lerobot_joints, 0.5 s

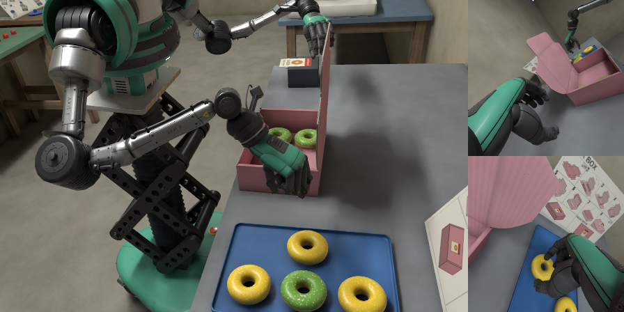R joints 6 50 -1 118 35 -76 30, 472 -344 921, 0 0 -100, 99 -13 0, 25, tips 15 19 125, 15 74 125, 7 44 74, -10 40 66, -21 39 60. L joints 18 34 10 94 96 -87 -64, 476 258 983, 18 -47 -86, -29 81 -50, 50, tips 15 -14 124, 21 -79 125, 4 -79 126, -13 -80 122, -28 -82 109. Torso joints 294. Base. Camera 570 -962 1442, -26 78 -56, 96 25 -10
{"right_j1.pos": 5.8, "right_j2.pos": 50.0, "right_j3.pos": -0.9, "right_j4.pos": 118.0, "right_j5.pos": 35.3, "right_j6.pos": -76.4, "right_j7.pos": 29.6, "right_grip.pos": 26, "right_thumb_x.pos": 15.1, "right_thumb_y.pos": 18.8, "right_thumb_z.pos": 124.9, "right_index_x.pos": 15.0, "right_index_y.pos": 74.5, "right_index_z.pos": 125.3, "right_middle_x.pos": 6.7, "right_middle_y.pos": 43.9, "right_middle_z.pos": 74.2, "right_ring_x.pos": -9.7, "right_ring_y.pos": 40.5, "right_ring_z.pos": 65.6, "right_little_x.pos": -21.3, "right_little_y.pos": 39.2, "right_little_z.pos": 59.7, "left_j1.pos": 18.4, "left_j2.pos": 34.2, "left_j3.pos": 10.0, "left_j4.pos": 94.2, "left_j5.pos": 96.4, "left_j6.pos": -87.2, "left_j7.pos": -64.0, "left_grip.pos": 52, "left_thumb_x.pos": 15.0, "left_thumb_y.pos": -14.3, "left_thumb_z.pos": 124.2, "left_index_x.pos": 20.8, "left_index_y.pos": -78.8, "left_index_z.pos": 125.3, "left_middle_x.pos": 3.9, "left_middle_y.pos": -79.4, "left_middle_z.pos": 125.5, "left_ring_x.pos": -12.7, "left_ring_y.pos": -80.1, "left_ring_z.pos": 121.7, "left_little_x.pos": -27.5, "left_little_y.pos": -82.1, "left_little_z.pos": 109.4, "t1.pos": 294.4, "forward.pos": 0.0, "left.pos": 0.0, "turn_left.pos": 0.0}

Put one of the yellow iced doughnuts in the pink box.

{"right_j1.pos": 26.1, "right_j2.pos": 45.1, "right_j3.pos": -8.3, "right_j4.pos": 90.7, "right_j5.pos": 28.4, "right_j6.pos": -74.0, "right_j7.pos": 29.4, "right_grip.pos": 27, "right_thumb_x.pos": 15.0, "right_thumb_y.pos": 18.8, "right_thumb_z.pos": 124.9, "right_index_x.pos": 15.0, "right_index_y.pos": 74.1, "right_index_z.pos": 125.3, "right_middle_x.pos": 6.7, "right_middle_y.pos": 44.0, "right_middle_z.pos": 73.6, "right_ring_x.pos": -9.7, "right_ring_y.pos": 40.6, "right_ring_z.pos": 65.7, "right_little_x.pos": -21.1, "right_little_y.pos": 39.3, "right_little_z.pos": 59.7, "left_j1.pos": 18.4, "left_j2.pos": 34.2, "left_j3.pos": 9.9, "left_j4.pos": 94.1, "left_j5.pos": 96.4, "left_j6.pos": -87.2, "left_j7.pos": -64.0, "left_grip.pos": 52, "left_thumb_x.pos": 15.2, "left_thumb_y.pos": -14.8, "left_thumb_z.pos": 124.4, "left_index_x.pos": 20.8, "left_index_y.pos": -79.3, "left_index_z.pos": 126.0, "left_middle_x.pos": 3.9, "left_middle_y.pos": -79.1, "left_middle_z.pos": 125.0, "left_ring_x.pos": -12.6, "left_ring_y.pos": -80.9, "left_ring_z.pos": 121.8, "left_little_x.pos": -27.4, "left_little_y.pos": -81.4, "left_little_z.pos": 109.4, "t1.pos": 294.3, "forward.pos": 0.2, "left.pos": 0.0, "turn_left.pos": 0.0}
